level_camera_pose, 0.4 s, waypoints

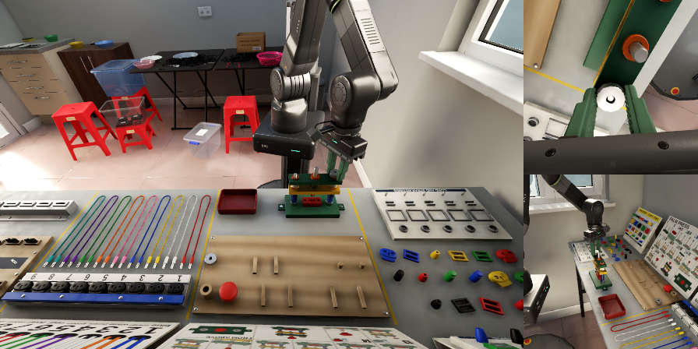R 183 414 490, 0 100 0, -48 0 88, 29. Base. Camera 1318, -3 64 76, 100 5 0
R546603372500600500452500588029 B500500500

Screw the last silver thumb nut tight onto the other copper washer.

R546603372500600500453500588044
